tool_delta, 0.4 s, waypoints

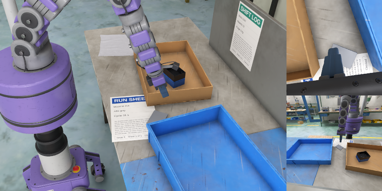R 90 842 1022, 34 94 4, 13 -1 -99, 0. Base. Camera 978, 0 64 77, 100 1 0

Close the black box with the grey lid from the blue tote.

R452514567517494451501 B500500500
